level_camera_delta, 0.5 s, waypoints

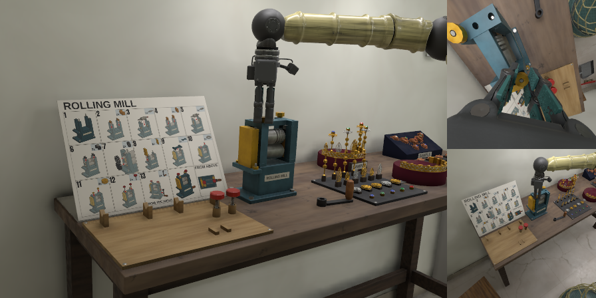R 114 175 1216, 0 100 0, -13 0 -99, 22. Base. Camera 400, 1 22 98, 100 -4 0

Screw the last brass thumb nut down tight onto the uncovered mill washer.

R500500499500510500515 B500500500
